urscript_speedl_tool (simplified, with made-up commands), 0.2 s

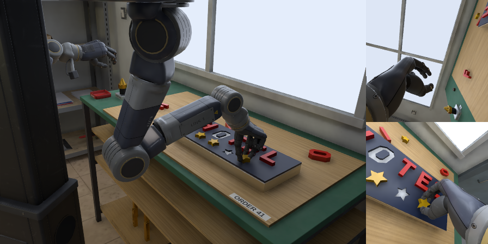R 204 467 846, 0 100 -1, 82 0 58, 14, tips 15 25 125, 26 54 126, 6 55 126, -10 43 56, -22 41 51. L -293 260 1217, 26 57 78, -85 52 -10, 22, tips 15 -28 124, 24 -65 126, 6 -65 125, -10 -40 66, -21 -39 60. Base. Camera 533, 1 39 92, 100 -1 0

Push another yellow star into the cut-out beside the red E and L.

right: speedl(in_tool([-0.001, -0.002, 0.017, 0.00, 0.00, 0.00]), a=5)
right: rq_move(255)
right: set_thumb([0.000, 0.000, 0.000])
right: set_index([0.000, 0.000, 0.000])
right: set_middle([0.000, 0.000, 0.000])
right: set_ring([0.000, 0.000, 0.000])
right: set_little([0.000, 0.000, 0.000])
left: speedl(in_tool([0.000, 0.000, 0.000, 0.00, 0.00, 0.00]), a=5)
left: rq_move(197)
left: set_thumb([0.000, 0.000, 0.000])
left: set_index([0.000, 0.000, 0.000])
left: set_middle([0.000, 0.000, 0.000])
left: set_ring([0.000, 0.000, 0.000])
left: set_little([0.000, 0.000, 0.000])
set_base([0.000, 0.000, 0.00])
